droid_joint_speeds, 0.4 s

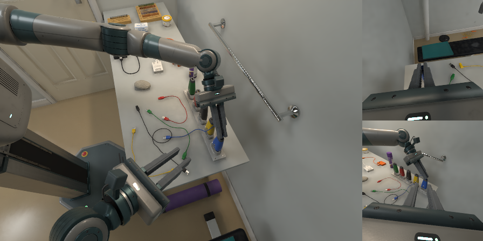R joints -40 93 32 136 -135 28 -133, 570 -334 258, 78 42 -46, 47 -88 0, 30. L joints 77 -10 -68 36 99 -63 -55, 750 -264 151, 1 -72 -70, -100 0 -1, 8. Torso joints 757. Camera 530 -470 697, 15 48 -86, 95 -31 -1

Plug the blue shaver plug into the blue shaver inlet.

[0.00, 0.00, 0.00, 0.00, 0.00, 0.00, 0.00, 0.76, 0.00, 0.01, 0.00, 0.01, 0.00, 0.00, 0.01, 0.75, 0.000]
